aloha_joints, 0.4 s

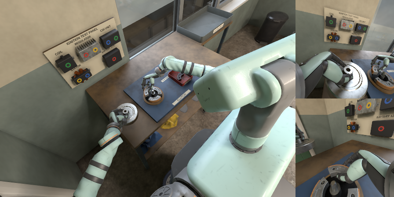R joints 50 40 -29 82 111 -66 30, 574 -89 826, -35 67 -66, 89 45 -2, 12, tips 12 21 104, 13 54 105, 6 38 53. L joints 44 68 -43 128 42 -43 122, 507 110 893, 12 -81 -57, -99 -15 0, 12, tips 13 -22 104, 12 -55 105, 6 -38 52. Torso joints 175. Base. Camera 124 232 1529, 46 -33 -82, -68 -73 -9
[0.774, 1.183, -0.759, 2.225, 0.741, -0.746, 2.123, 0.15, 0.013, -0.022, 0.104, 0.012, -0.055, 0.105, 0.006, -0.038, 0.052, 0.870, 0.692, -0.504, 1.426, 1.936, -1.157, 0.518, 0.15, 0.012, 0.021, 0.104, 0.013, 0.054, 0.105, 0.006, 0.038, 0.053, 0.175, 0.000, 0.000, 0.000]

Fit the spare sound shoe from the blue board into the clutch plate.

[0.774, 1.185, -0.757, 2.228, 0.742, -0.747, 2.124, 0.00, 0.018, -0.050, 0.092, 0.018, -0.027, 0.092, 0.006, -0.038, 0.052, 0.857, 0.682, -0.504, 1.414, 1.931, -1.149, 0.494, 0.00, 0.014, 0.037, 0.100, 0.015, 0.040, 0.100, 0.006, 0.038, 0.053, 0.175, 0.000, 0.000, 0.000]
